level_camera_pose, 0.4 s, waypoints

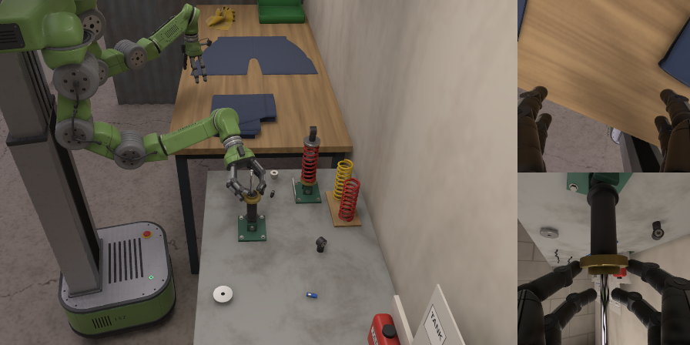R -13 874 993, 36 50 -79, 91 0 42, 49, tips 18 -32 147, 18 33 147, -18 17 143, -18 -17 144. L -276 878 1792, 0 100 0, 47 0 -88, 126, tips 18 74 147, 18 -74 147, -18 -74 147, -18 74 147. Base. Camera 1038, 1 63 78, 100 -1 0
R497718498536550421591500542049t500500500i500500500m500500500r500500500 L431719698500600500547500412126t500500500i500500500m500500500r500500500 B500500500

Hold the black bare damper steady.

R497734498536550421591500542035t500508498i501488497m500506501r500494501
